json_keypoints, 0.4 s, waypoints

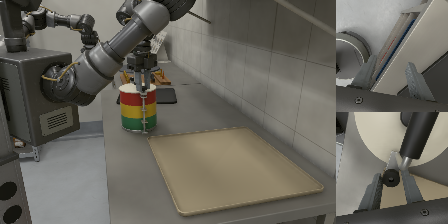R 358 -278 197, 0 0 -100, 99 -12 0, 32. L 581 261 123, 1 0 -100, 91 -41 1, 49. Base. Camera -453 -963 484, 77 54 -35, 57 -82 0
{"right": {"points": [358.7, -278.0, 316.8, 332.7, -274.9, 196.9, 384.0, -281.1, 196.7]}, "left": {"points": [579.8, 260.7, 242.6, 612.0, 246.4, 122.8, 549.3, 274.8, 122.3]}, "base": [0.0, 0.0, 0.000]}

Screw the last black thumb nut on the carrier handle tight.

{"right": {"points": [358.8, -277.7, 317.4, 336.6, -278.2, 197.4, 380.3, -277.8, 197.3]}, "left": {"points": [580.5, 262.1, 241.4, 612.2, 247.4, 121.6, 549.6, 276.0, 121.3]}}
